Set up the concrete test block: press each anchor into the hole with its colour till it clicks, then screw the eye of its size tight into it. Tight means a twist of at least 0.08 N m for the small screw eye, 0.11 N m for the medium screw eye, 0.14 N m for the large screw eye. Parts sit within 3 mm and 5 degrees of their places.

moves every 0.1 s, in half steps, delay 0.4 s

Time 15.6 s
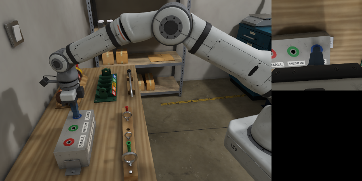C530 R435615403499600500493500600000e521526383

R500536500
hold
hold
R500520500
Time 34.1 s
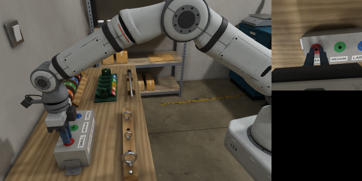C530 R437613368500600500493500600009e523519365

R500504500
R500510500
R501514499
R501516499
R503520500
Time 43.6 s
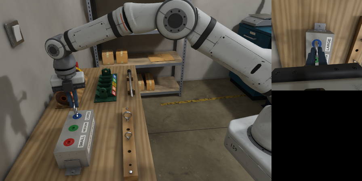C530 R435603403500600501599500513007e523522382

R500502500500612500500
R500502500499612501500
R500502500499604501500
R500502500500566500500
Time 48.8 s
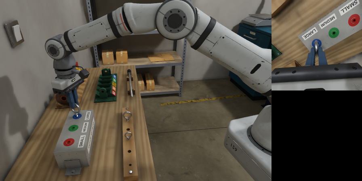C530 R435604403500600500458500409008e523522382

R500500500500588500500
R500500500500610500500
R500500500500614500500
R500500500500614500500
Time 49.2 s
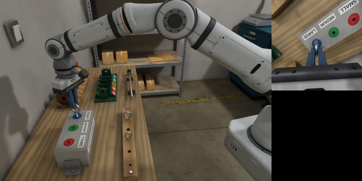C530 R435604403500600500453500412007e523522382

R500500500497616500500
R500500500497616500500
R500500500500614500500
R500500500500614500500
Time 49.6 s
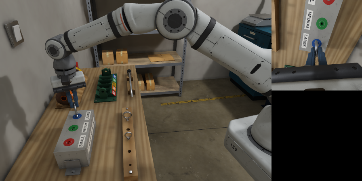C530 R435604403500600500404500471007e523522382

R500500500500616500500
R500500500499616499500
R500500500499614499500
R500500500499614501500
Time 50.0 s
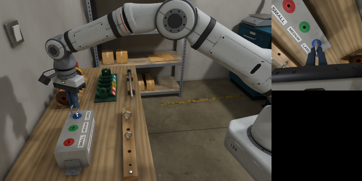C530 R435604403500600500414500552007e523522382

R500500500500616500500
R500500500500616500500
R500500500500614500500
R500500500499614501500
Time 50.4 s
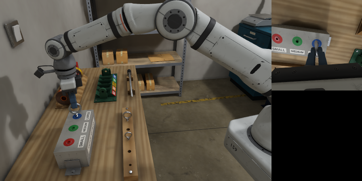C530 R435604403500600500481500598007e523522382

R499500501499614501500
R499500501500616500500
R499500501500616500500
R500500500500614500500
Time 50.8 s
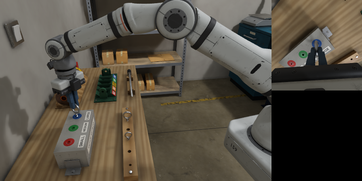C530 R435604403500600500560500580007e523522382

R500500500499614501500
R500500500499616501500
R500500500499616501500
R500500500499614499500
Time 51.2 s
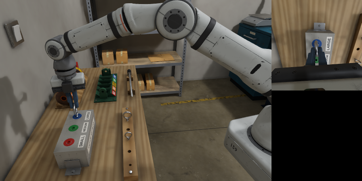C530 R435604403500600500600500508007e523522382

R500500500499614499500
R500500500500616500500
R500500500500608500500
R500500500500568500500
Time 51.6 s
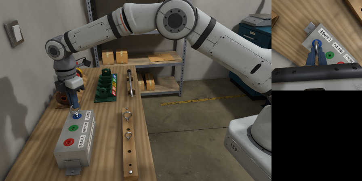C530 R435604403500600500573500432007e523522382

R500500500499526501500
hold
R500500500500500500500
hold
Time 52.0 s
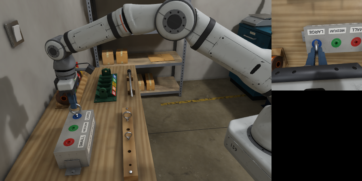C530 R435604403501600500504500400007e523522382

R500500500500500500540
R500500500500496500540
R500500500500492500540
R500500500500488500538
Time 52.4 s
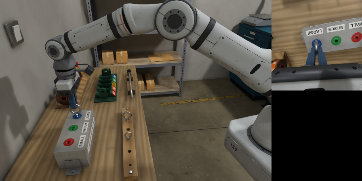C530 R435604403500600500499500400007e523522382

R501498501500478500500
R501498501500454500500
R500498500500426500500
R500500500500404500500
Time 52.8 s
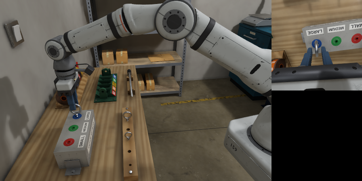C530 R435604403500600500503500400030e523523382

R500500500501392501500
R500500500501388501500
R501498499500386500500
R500500500500384500500
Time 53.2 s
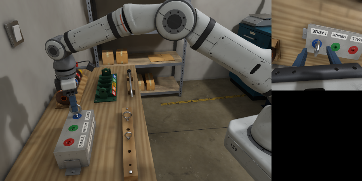C530 R435604403500600500542500409054e523523382

R500500500500386500500
R501500501500386500500
R500500500500386500500
R500500500500386500500
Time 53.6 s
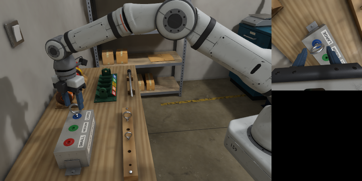C530 R435604403500600500595500469054e523522382

R500498500500384500500
R501498499500384500500
R501500501501386501500
R500500500501386501500
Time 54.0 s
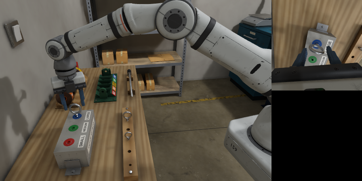C530 R435604403500600500587500549054e523522382

R500500500500386500500
R500500500500384500500
R501500501501384501500
R503498500501386501500
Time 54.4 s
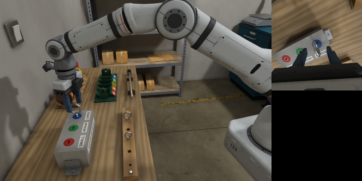C530 R435604403500600500521500598054e523522382

R501498499503386500500
R499500499501386499500
R500500500500386500500
R501500501500386500500
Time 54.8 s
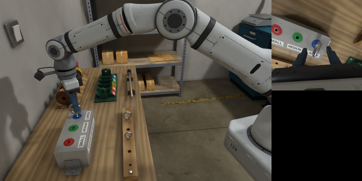C530 R435604403500600500441500581054e523522382

R501498501500384500500
R499500499500384500500
R500500500501386501484
R500500500501386501500
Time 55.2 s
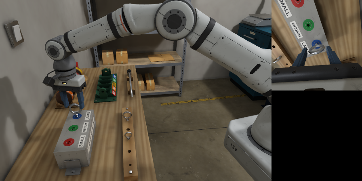C530 R435604403500600500401500511054e523522382

R500498500500392500500
R500500500500432500500
R501500501500474500500
hold
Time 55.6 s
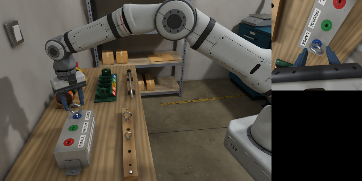C530 R435604403500600500425500434046e523522382

R500498500500500500462
hold
hold
hold
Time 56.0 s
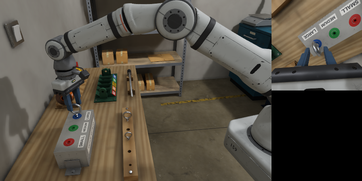C530 R435604403500600500459500409038e523522382

hold
hold
hold
hold
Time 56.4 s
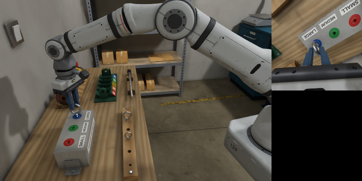C530 R435604403500600500458500409015e523522382

R500500500500508500500
R500500500500546500500
R500500500500588500500
R500500500499610501500
R500502500499614501500
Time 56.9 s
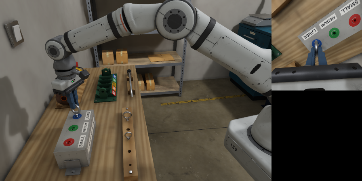C530 R435604403500600500458500409007e523522382

R500500500499616499500
R500500500499616499500
R500500500500616500500
R500500500500614500500
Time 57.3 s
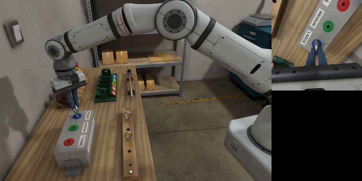C530 R435604403500600500418500443007e523522382

R500500500500614500500
R500500500499614501500
R500500500499616501500
R500500500497616500500
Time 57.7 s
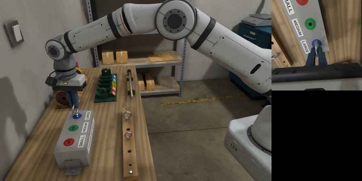C530 R435604403500600500401500513007e523522382

R500500500499614499500
R500500500500614500500
R500500500500616500500
R500500500499616501500
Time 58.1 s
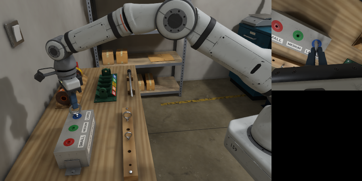C530 R435604403500600500452500588007e523522382

R500500500499614501500
R500500500500614500500
R500500500499616499500
R500500500500616500500
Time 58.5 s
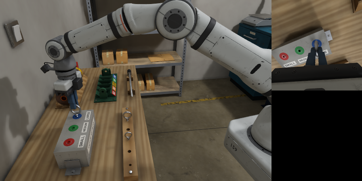C530 R435605403500600500533500594007e523522382

R500500500499614501500
R500500500499614501500
R500500500499616499500
R500500500499616499500
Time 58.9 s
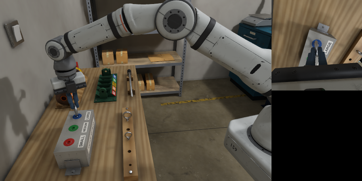C530 R435605403500600500592500539007e523522382

R500500500500614500500
R500500500500614500500
R500500500500614500500
R500500500499608501500
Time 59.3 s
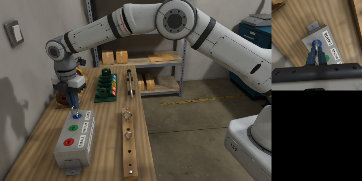C530 R435605403500600500590500457007e523522382

R500500500499570501500
hold
R500500500500504500500
hold
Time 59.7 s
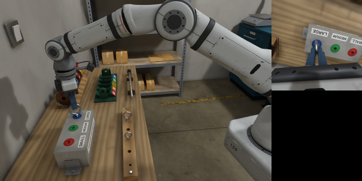C530 R435605403501600500529500404007e523523382

hold
R500500500500496500540
R500500500500492500540
R500500500500488500540
R500500500500478500534
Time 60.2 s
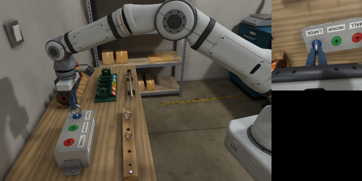C530 R435605403500600500499500400007e523522382

R501500501500454500500
R500500500500426500500
R500498500501404501500
R500498500501392501500
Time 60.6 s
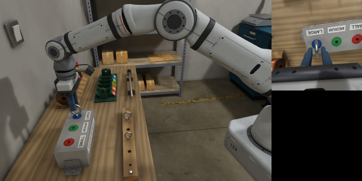C530 R435605403500600500502500400024e523523382

R500498500500388500500
R500500500500386500500
R500502500500384500500
R503500500500384500500
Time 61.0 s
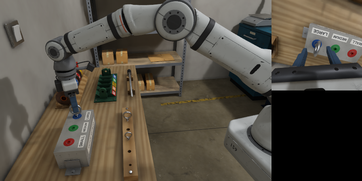C530 R435605403500600500550500414054e523523382

R501498501500386500500
R500498500500386500500
R500500500500386500500
R500500500501386501500
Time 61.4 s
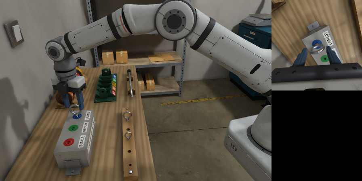C530 R435605403500600500598500479054e523522382

R500500500501386501500
R500498500500384500500
R500500500500384500500
R500500500500386500500
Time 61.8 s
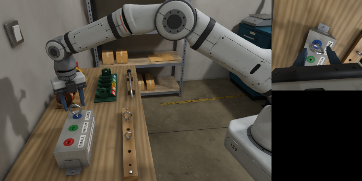C530 R435605403500600500581500558054e523523382

R503500500501386501500
R500500500501386501500
R500498500501386501500
R500500500501384499500
